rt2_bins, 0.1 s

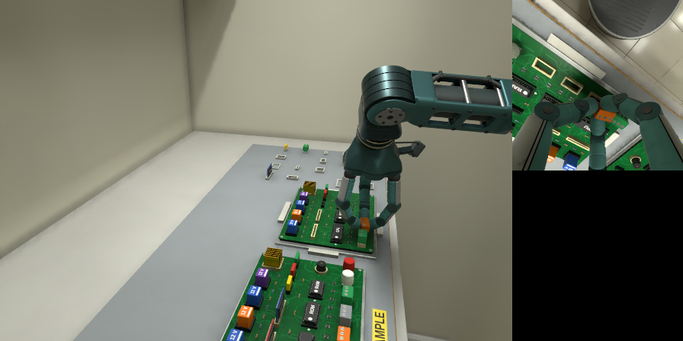R 378 -67 50, 0 0 -100, 15 99 0, 8, tips 0 -9 150, 11 6 151, -13 8 151. Base. Camera 560 524 388, 1 -92 -38, -100 -1 0

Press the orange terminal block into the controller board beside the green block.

0 128 128 129 128 128 130 255 128 128 128 128 128 128 128 128 128 128 128 128
